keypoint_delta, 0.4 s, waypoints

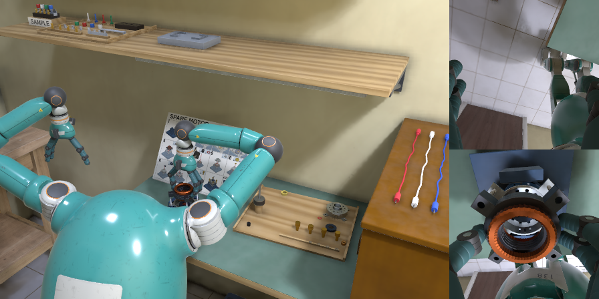R -149 837 1287, -5 100 -6, 87 1 -50, 74, tips 0 -48 145, 12 42 141, -12 43 144. L -565 720 1312, 0 100 0, 98 0 -22, 126, tips 0 75 145, 12 -74 147, -12 -74 147. Camera 1815, 0 46 89, 100 0 0

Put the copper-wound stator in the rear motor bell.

R500510500514500493487500508t500529495i500479496m500478497 L500500500
